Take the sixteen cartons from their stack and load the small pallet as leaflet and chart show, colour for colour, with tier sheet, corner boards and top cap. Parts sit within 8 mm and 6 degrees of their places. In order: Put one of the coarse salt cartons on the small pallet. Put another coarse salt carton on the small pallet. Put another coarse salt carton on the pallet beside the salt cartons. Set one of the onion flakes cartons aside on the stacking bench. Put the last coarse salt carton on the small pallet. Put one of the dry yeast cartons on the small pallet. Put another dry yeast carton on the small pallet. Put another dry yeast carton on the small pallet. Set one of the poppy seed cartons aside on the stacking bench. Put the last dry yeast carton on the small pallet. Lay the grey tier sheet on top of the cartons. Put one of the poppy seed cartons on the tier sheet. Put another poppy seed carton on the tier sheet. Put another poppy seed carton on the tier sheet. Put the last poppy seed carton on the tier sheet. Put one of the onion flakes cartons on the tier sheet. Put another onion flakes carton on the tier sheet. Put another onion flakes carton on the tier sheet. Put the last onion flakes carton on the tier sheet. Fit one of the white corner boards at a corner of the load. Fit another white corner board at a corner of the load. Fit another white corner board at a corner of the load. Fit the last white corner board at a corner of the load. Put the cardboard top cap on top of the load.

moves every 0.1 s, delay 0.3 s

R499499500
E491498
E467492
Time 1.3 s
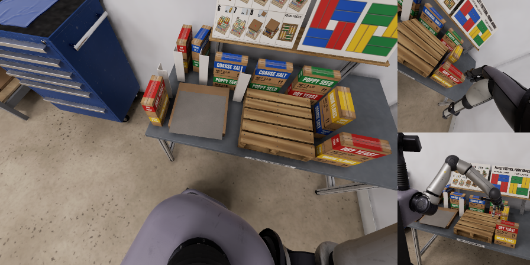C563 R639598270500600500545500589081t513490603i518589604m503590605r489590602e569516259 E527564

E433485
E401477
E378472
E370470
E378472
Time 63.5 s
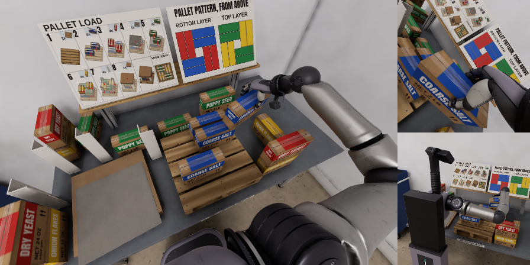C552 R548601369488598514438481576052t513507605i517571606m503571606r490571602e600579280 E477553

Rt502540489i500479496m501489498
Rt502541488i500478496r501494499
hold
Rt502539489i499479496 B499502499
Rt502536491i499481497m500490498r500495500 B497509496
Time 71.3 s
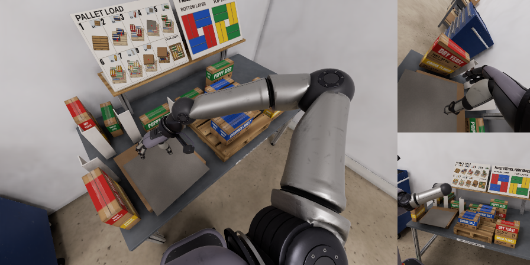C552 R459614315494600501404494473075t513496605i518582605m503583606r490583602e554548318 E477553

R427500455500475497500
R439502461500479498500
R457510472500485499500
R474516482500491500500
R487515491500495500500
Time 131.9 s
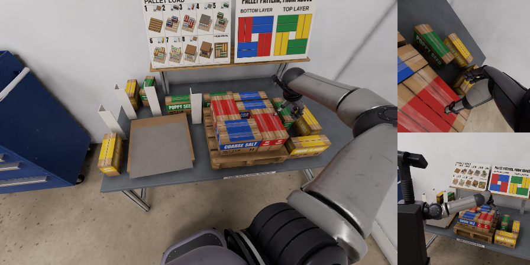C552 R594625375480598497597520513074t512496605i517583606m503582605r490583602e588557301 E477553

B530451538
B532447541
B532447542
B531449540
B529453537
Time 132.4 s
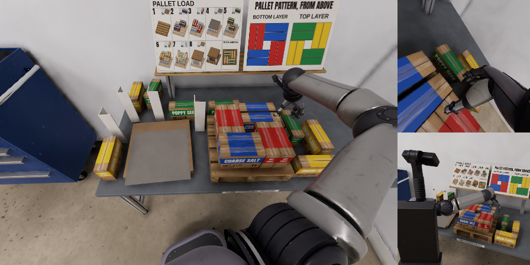C552 R594625375480598497597520513074t512496605i517583606m503582605r490583602e588557303 E477553

B524460532
B518469524
B512480515
hold
hold
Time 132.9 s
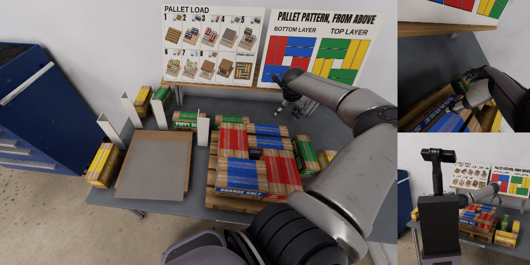C552 R593625374480598497597520513074t512496605i517583606m503582605r490583602e587557300 E477553

hold
hold
hold
hold
hold
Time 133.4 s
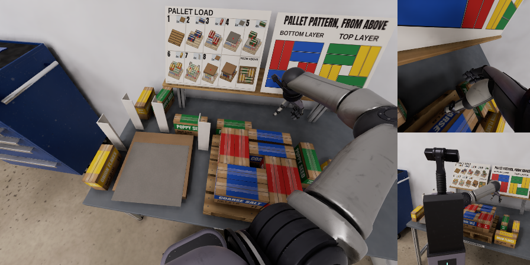C552 R594624375480598497597520513074t512496605i517583606m503582605r490583602e588557300 E477553

hold
R497507499498495499500
R494516500496489498500
R489528500493480497500
R485537500490474497500
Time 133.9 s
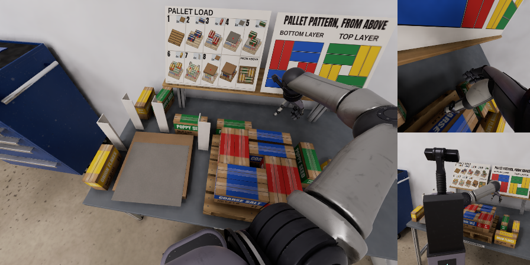C552 R594625374480598497597520513074t512496605i517583606m503582605r490583602e588557299 E477553

R483542499489471496500
R483543500489471496500
R486536500491475497500
R490528499493480498500
R494517499496488499500
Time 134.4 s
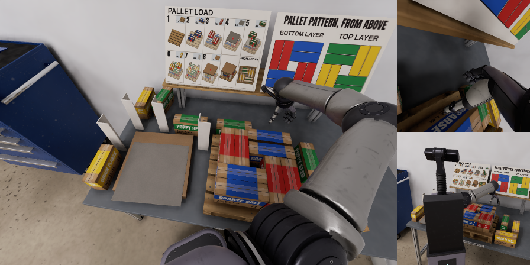C552 R589638374488597481590519539074t512496605i517583606m503582605r490583602e582558305 E477553

hold
hold
hold
hold
hold
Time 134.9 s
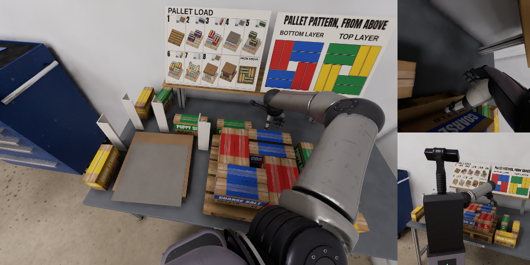C552 R586647374495596471580521556074t512496605i517583606m503582605r490583602e579560308 E477553

hold
hold
R500499500
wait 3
R498509496
R497519493e499508502
R496526489e499509502
R496526488e500509501
R496518487500499500500e503506499
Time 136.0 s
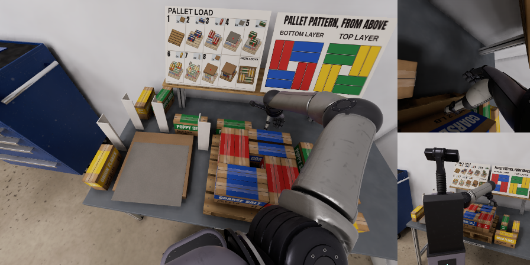C552 R586650373495596471580521556074t512496605i517583606m503582605r490583602e579561309 E477553

R497510487
R497504487
R498501488
R498500490
R498500490
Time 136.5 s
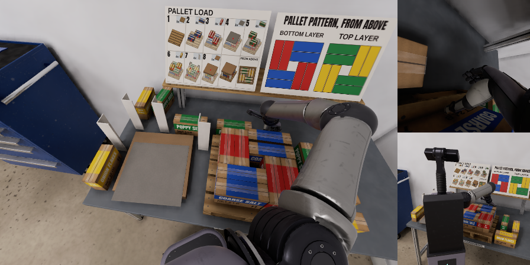C552 R585657368496596471580521556074t512496605i517583606m503582605r490583602e580563308 E477553

hold
R499499494t497496499
Rt496495498
Rt495495498
Rt495494498
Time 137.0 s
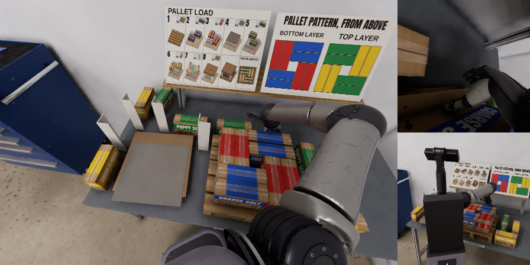C552 R584657366495596471580521556071t515499606i517583606m503582605r490583602e582563306 E477553

hold
R500496502t497507500i500493500m500492500r500493500
R501489509t498512500i500489500m500488500r500489500
R502478513t499512500m500488500r500489500
R502465513t501511500i500491500m500488500r500489500
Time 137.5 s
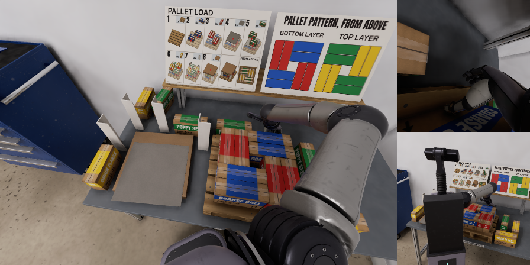C552 R584657366496596471580521556070t513498605i517581606m503581605r490581602e582563306 E477553

R501448510499500500500t500511500i500490500m500488500r500488500
R500432505499499500500t500510500i500490500m500489500r500488500e515484481
R496422501498495502500t500508500i500493500m500494500r500494500e518484477
R490418498496487504500t500503500i500493500m500497500r500496500e518486475
R483429496493478507500t500500499i500497500e514490480
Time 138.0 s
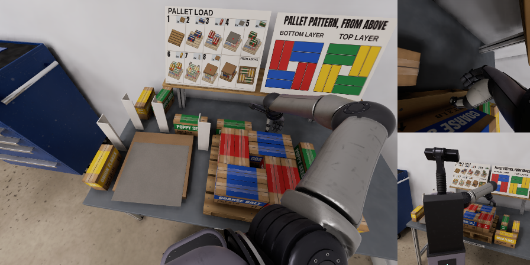C552 R585642370496595471580521556034t512516605i517564606m503561606r490562603e583558304 E477553

R478450494491471510500t501507498i500494498m500497499
R475471494490466511500t500502500i500499500m500499500
R473487494489464512500
R471495494489463511500i500501500m500501500
R470498493489462510500
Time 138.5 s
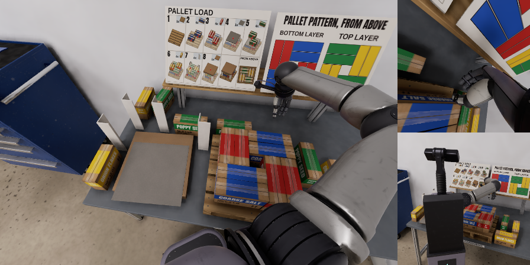C552 R579617369496592461558534574021t513523604i517556605m503557605r490558603e589555297 E477553

R470499493489462509500
R470500493489462508500
R470500493489462507500
R469500493489461506500e487497513
R468500492489461505500
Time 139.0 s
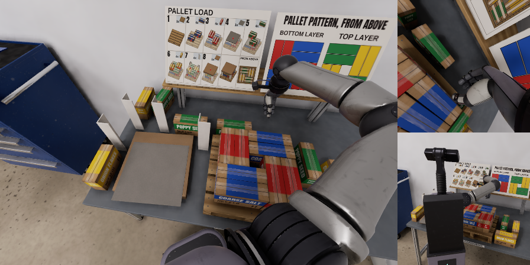C552 R568616366508585448509551585023t513521605i517557605m503557605r490558603e587553299 E477553

R468500491490461503500
R467500491490461502500
R467500490491460500500
R467500490492460499500
R467500489493460498500
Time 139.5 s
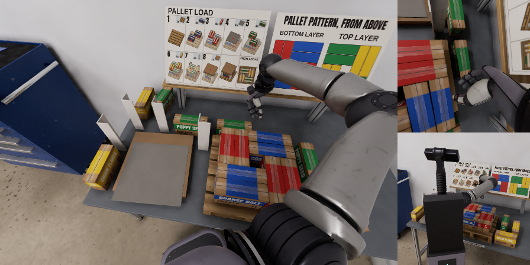C552 R557616363533578447463562569023t513521605i517557605m503557605r490558603e580551304 E477553

R468500489493460497500e481495512
R468500488494461495500e481495511
R468500489495461494500e481494510
R468500488497461493500e480492509
R468500488498460492500e480491508
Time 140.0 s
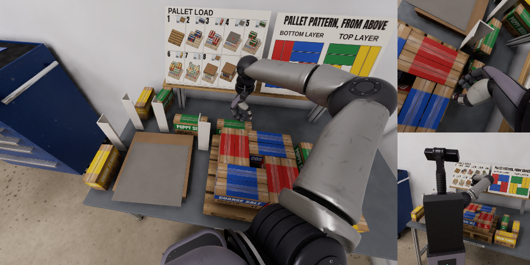C552 R545616360561572466436570533023t513521605i517557605m503557605r490558603e572548309 E477553

R469500487499460491500
R469501487500461491500
R470501487501461490500
R471501487503461489500
R472500487504462489500e481490503
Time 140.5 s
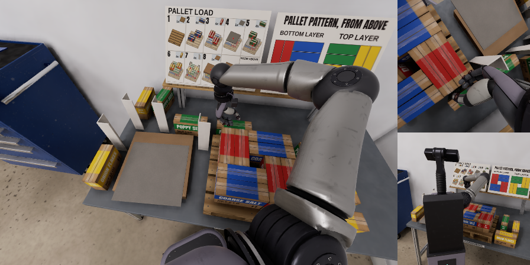C552 R533616356578563503437578494023t513521605i517557605m503557605r490558603e564544313 E477553

R473501487505462488500e482490502
R473501487506462488500e481491502
R474501488508462488500
R474501488509462488500
R476501488510464488500
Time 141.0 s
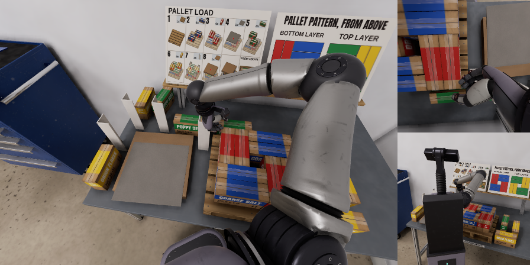C552 R522616353573549547461587471023t513521605i517557605m503557605r490558603e556540314 E477553

R477501489509465488500e481491500
R480501490508469490500
R484501492507475492500
R489500495505483494500
hold
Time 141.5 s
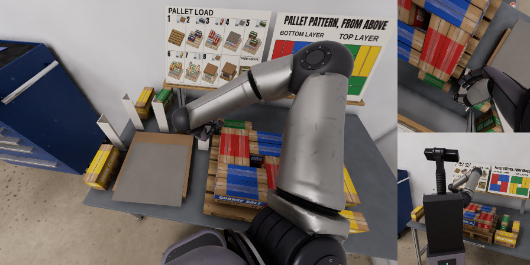C552 R512616350546531583491595470023t512521605i517557605m503557605r490558603e548536314 E477553

R497499498
hold
hold
hold
B498503502
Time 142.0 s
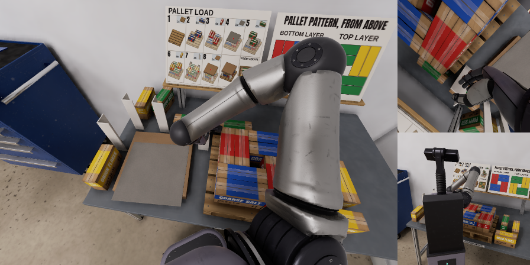C552 R509616349535525590500596474023t512521605i517557605m503557605r490558603e546535314 E477553

B493510508
B486520515
B479530523
B472539530
B467545535
B464549538
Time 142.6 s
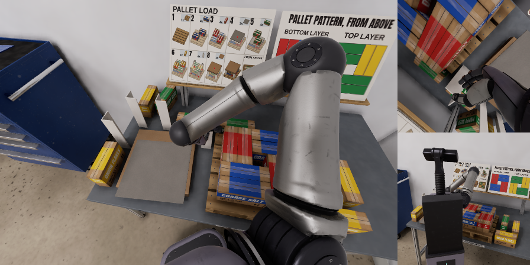C552 R508617349535525590500596473023t513521605i517557605m503557605r490558603e542534311 E477553

B462551540
B462551540
B464548538
B469543534
B474536529
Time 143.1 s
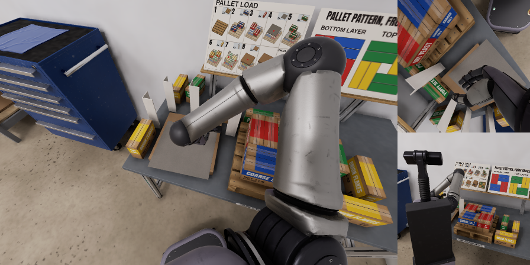C552 R509616349535525590500596474023t513521605i517557605m503557605r490558603e543535311 E477553

B480528522
B487518514
hold
hold
hold
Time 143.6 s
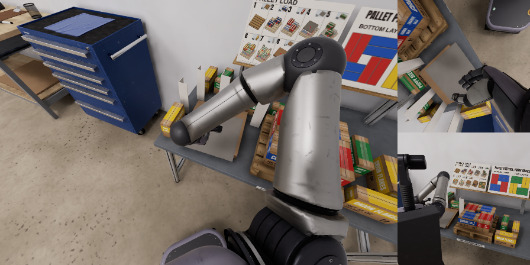C552 R509616350535524590501596474023t513521605i517557605m503557605r490558603e546535314 E477553

hold
R498499498
hold
hold
hold
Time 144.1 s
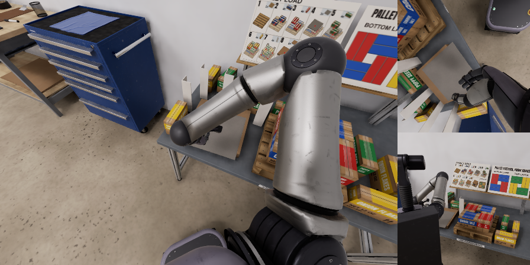C552 R509617349535525590500596473023t513521605i517557605m503557605r490558603e545535314 E477553

R499515499
R498531498
R498553498e477531519
R498567498e472543522
R498577498e470553523
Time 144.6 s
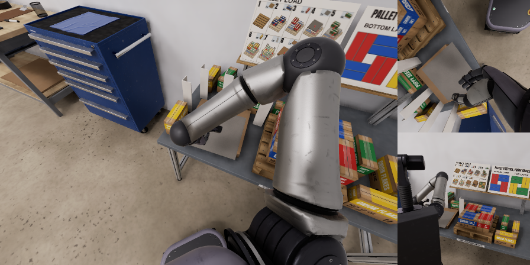C552 R508619349535525590500596474023t513521605i517557605m503557605r490558603e543536315 E477553

R498581497e470558520
R497581497500499501500e471562515
R497579496e472562509
R498567497e477555504
R499553497e484543502
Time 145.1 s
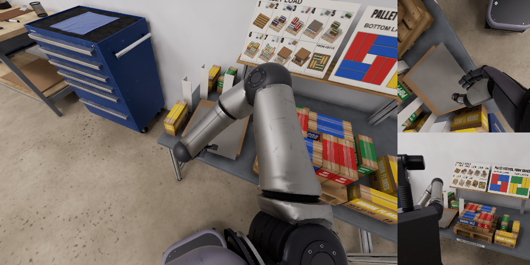C552 R508647349536524590501596474023t512521605i517557605m503557605r490558603e532557323 E477553

R499532498
hold
hold
R500501499
hold
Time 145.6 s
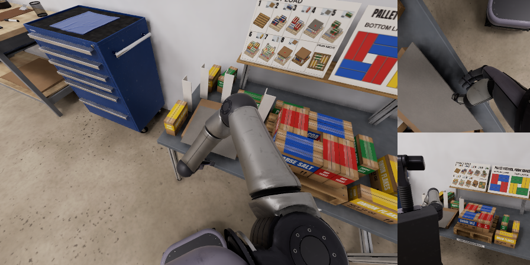C552 R507669348535524591500597474023t512521605i517557605m503557605r490558603e525572324 E477553

hold
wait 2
Re513509501
Re529518502
Re538528500
Re540530498
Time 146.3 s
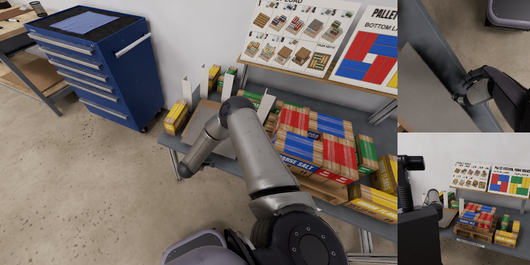C552 R507670348534525591500596474023t512521605i517557605m503557605r490558603e526573325 E477553

R500499500e537531495
Re535533492
R500499500e530530491
Re520520493
hold
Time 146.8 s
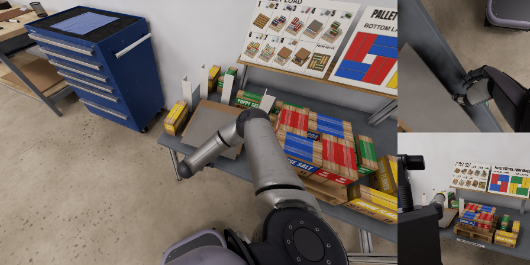C552 R507671348535525590500596473023t513521605i517557605m503557605r490558603e541585324 E477553

hold
R499499499501500500500
hold
hold
R503499507
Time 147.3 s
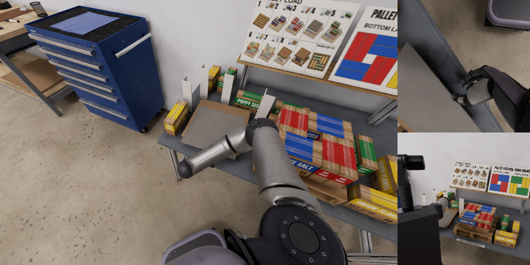C552 R507670348535525591500596474023t513521605i517557605m503557605r490558603e546590322 E477553

R506499515
R508498521
R509498523
R508499521
R507499519
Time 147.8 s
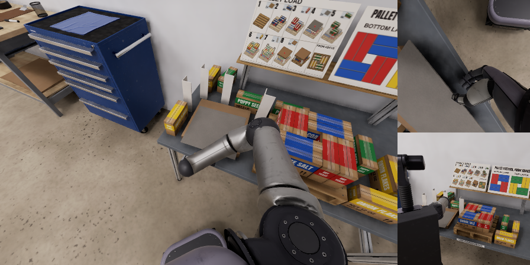C552 R509670352535524591500597474023t512521605i517557605m503557605r490558603e546589322 E477553

R505499512e504501499
R502499507
hold
hold
hold
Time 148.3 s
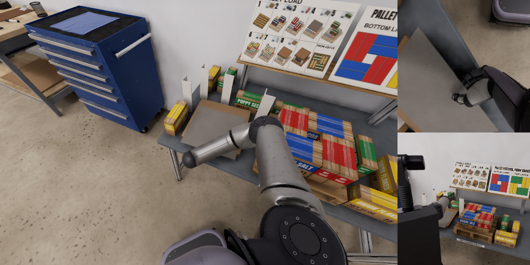C552 R511670359535524591500597474023t513521605i517557605m503557605r490558603e548588322 E477553

Rt500505500i500497500m500496500r500495500
Rm500495500r500494500
Rt500505500i500496500m500495500r500494500
Rt500505500i500496500m500495500r500494499
Rt500504500i500496500m500495500r500494500
Rt500505500i500496500m500495500r500494500
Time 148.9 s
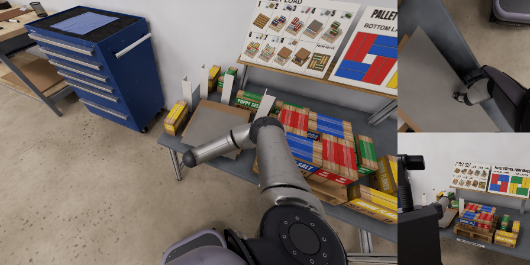C552 R511670359535524591500597474015t513526605i517554605m503553605r490553603e548588322 E477553

Rt500505500i500496500m500495500r500495500
Rt500505500i500496500m500495500r500495500
Rt500502500i500496500m500495500
Rt500500499i500496500m500499499r500499499
Rt500500499i500495500m500500499
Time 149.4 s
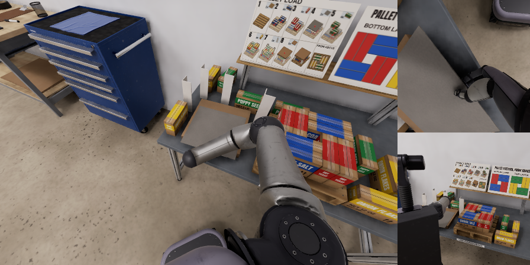C552 R511670359535524591500597474003t513532605i517548605m503546605r490545603e548588322 E477553

Rt500504499i500498500m500498499r500499499
Rt502519494i500493497m501494498r500498499
Rt504531485i499486492m501490496r500497499
R500497499501500499500t505538477i499480489m501488494r501495498
R500488499505500498500t505536478i498480489m501487493r501494497
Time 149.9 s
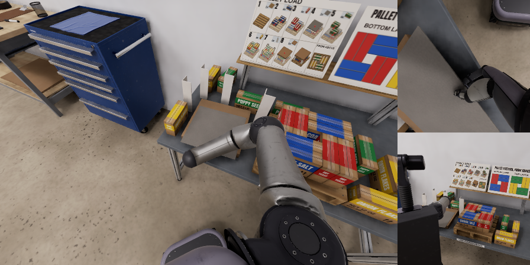C552 R511670359535524591500597474000t513532605i517545606m503544605r490544602e548588322 E477553

R499478499510500496500
R499468499514500495500i499479488
R499463499517500494500r501496498
R499464499517500494500
R499468499515500494500r500499500e490487504
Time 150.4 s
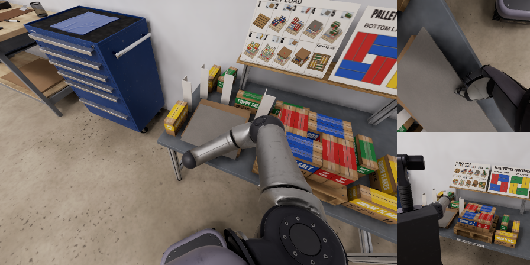C552 R512665359535516592503598482000t514534604i518545605m502543605r490542601e548586322 E477553

R499477499510500496500
hold
R500494499503500499500t503536477i499480489m502491494r500498499
hold
hold
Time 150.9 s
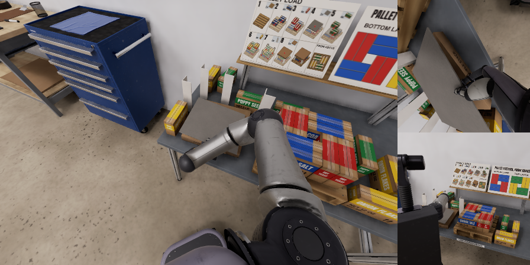C552 R511653359535497594510600499000t514534605i517545605m502541604r490540600e545582324 E477553

hold
R499486499e497486502
R499470499e502474502
R499448499
R500432499
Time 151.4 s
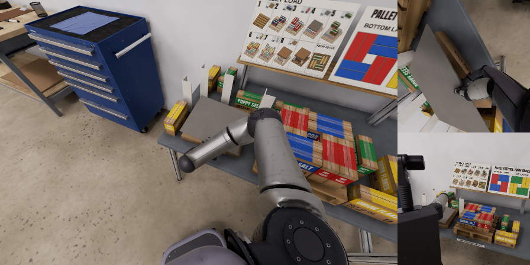C552 R512652359535496593510599500000t515534605i518545605m507543605r490539600e545581324 E477553

R499422498501500499500t501536478m498488494e522455494
R498419496501498498500e523456491
R496426490501493493500e514454489
R493438484502488488500m502491494e503455490
R492460481503486486500e493463493
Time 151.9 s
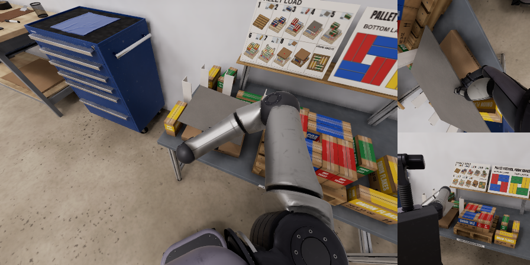C552 R511627359534496594510599501000t515534605i518545605m503542604r490539600e551564323 E477553

R493479483502487487500e488472495
R495491489e488482497
R497497494501496495500
Rt501536477m503491495
hold
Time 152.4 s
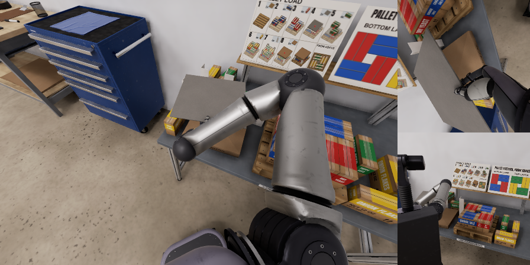C552 R508610353518490598525597505000t514534605i518545605m502541604r490539600e551550320 E477553

hold
hold
B496495496
B489487490
Rt500536478r501498500 B480477483
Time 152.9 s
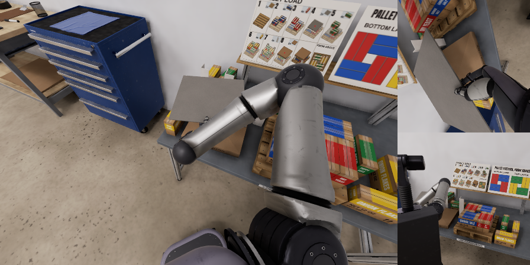C552 R508610353516489598527596506000t514534604i518545605m502541604r490539600e549549320 E477553

B473469477
B466463471
B461458467
B458454464
B457452462
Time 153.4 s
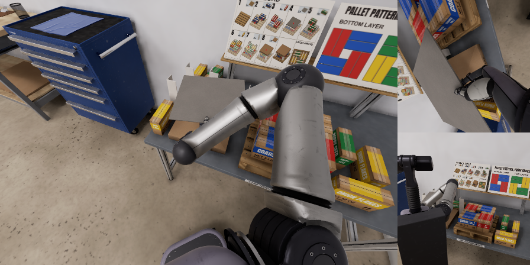C552 R508610352516489598527596506000t513534605i517545605m502541604r490539601e550549319 E477553

B457452462
B458454464
B462458467
B467464471
B473471477
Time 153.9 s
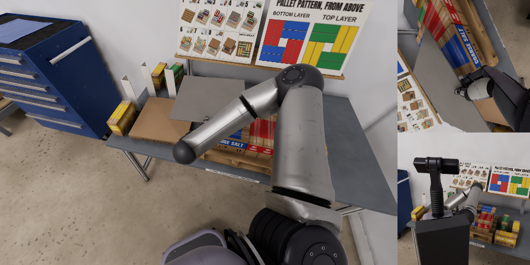C552 R508610353516489598526596506000t513533605i517545605m502542604r490539601e549549320 E477553

R498499500500500500500t500536478m503490495r500497498 B481479483
R498499500 B489487490
hold
hold
hold
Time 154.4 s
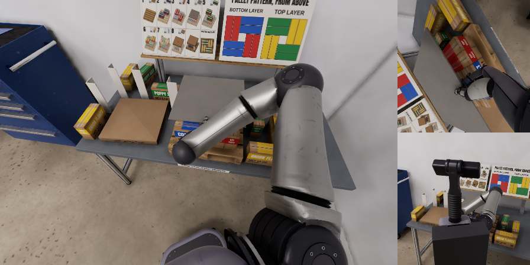C552 R507610353516489598526596506000t513533605i517545605m502541604r490538600e548549320 E477553

hold
hold
hold
hold
R497513499
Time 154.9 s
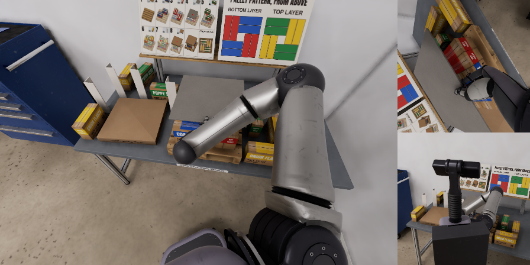C552 R508610353516490598526596506000t513533605i517545605m502541604r490538600e550549320 E477553

R496526500500499500500
R495535500t499536478m503490494e483521509
R495535500e485522509
R497525499500499500500
hold
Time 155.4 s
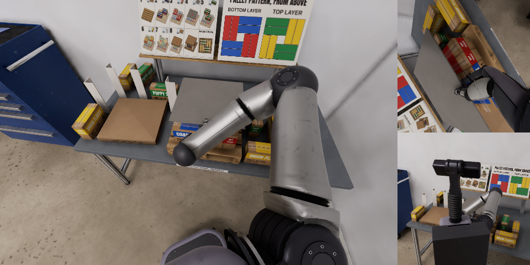C552 R507616353516490598526596506000t513533605i517545605m502541604r490538600e546552321 E477553

hold
hold
hold
R498510500501501500500e489503502
R498519501502502500500e479506503
